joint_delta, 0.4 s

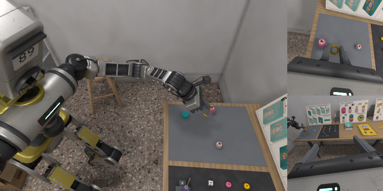R joints -10 58 90 144 -69 89 9, 260 -324 286, 89 34 -29, 39 -91 13, 110. L joints 58 41 -41 95 -146 85 43, 616 289 76, 68 14 -72, 20 -98 0, 26. Torso joints 242. Base. Camera 568 -222 691, -29 60 -74, 93 37 -6

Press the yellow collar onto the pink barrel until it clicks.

L499526515457526458453487
